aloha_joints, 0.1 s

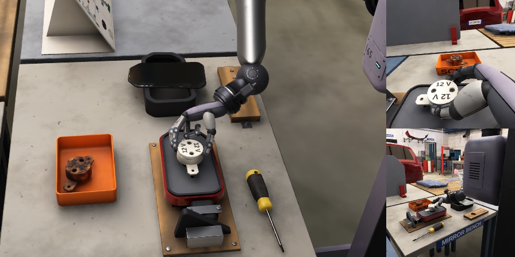R joints 78 53 54 121 -27 49 -2, 456 -33 85, 31 76 -57, 93 -37 2, 47, tips 13 8 105, 20 68 105, 5 68 106, -9 37 47. Torso joints 809. Base. Camera 665 871 969, -17 -73 -67, -98 18 6
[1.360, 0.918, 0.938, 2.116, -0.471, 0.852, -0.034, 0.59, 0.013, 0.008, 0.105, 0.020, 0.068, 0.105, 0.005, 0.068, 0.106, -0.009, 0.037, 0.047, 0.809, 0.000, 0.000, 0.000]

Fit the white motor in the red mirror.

[1.359, 0.914, 0.929, 2.112, -0.466, 0.860, -0.047, 0.40, 0.015, 0.029, 0.102, 0.019, 0.058, 0.104, 0.005, 0.058, 0.103, -0.009, 0.037, 0.047, 0.809, 0.000, 0.000, 0.000]
